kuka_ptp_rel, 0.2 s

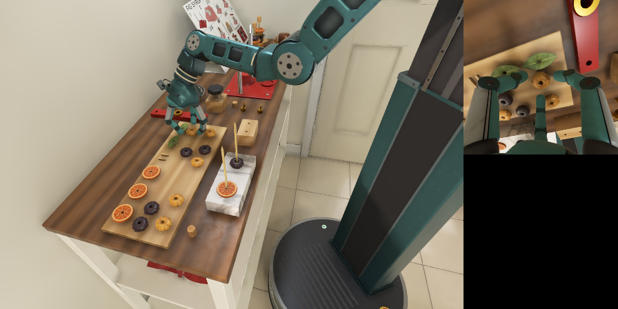R joints 55 27 66 35 -73 116, 412 -360 879, 0 0 -100, -100 -8 0, 51, tips 0 -34 152, 29 17 152, -29 17 152. Torso joints 783. Base. Camera 478 296 1356, -20 -70 -69, -94 34 -7

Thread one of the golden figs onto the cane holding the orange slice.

PTP_REL {A1 0.04, A2 0.24, A3 -2.11, A4 0.36, A5 1.49, A6 -1.17}
GRIP(43.4)
SET_thumb({thumb_x 0.0, thumb_y 2.5, thumb_z 0.0})
SET_index({index_x -2.0, index_y -1.2, index_z 0.0})
SET_middle({middle_x 2.0, middle_y -1.2, middle_z 0.0})
